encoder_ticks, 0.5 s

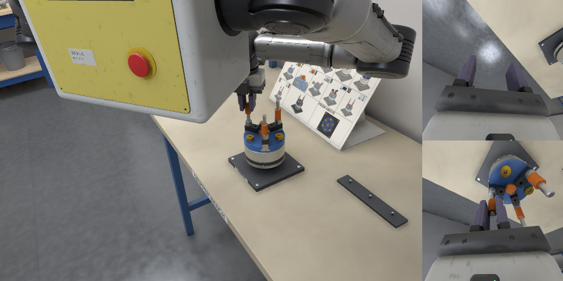R joints 56 22 -90 114 57 -91 83, 353 -21 210, -1 -1 -100, 14 -99 1, 16. L joints 44 60 -74 128 58 -85 65, 348 262 229, 0 0 -100, -1 -100 0, 60. Torso joints 596. Base. Camera -427 -365 698, 70 43 -58, 45 -88 -11
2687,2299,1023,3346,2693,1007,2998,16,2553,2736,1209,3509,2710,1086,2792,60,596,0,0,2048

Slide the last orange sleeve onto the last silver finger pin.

2663,2302,1008,3319,2657,1040,2982,0,2553,2736,1209,3509,2710,1086,2793,60,596,0,0,2048
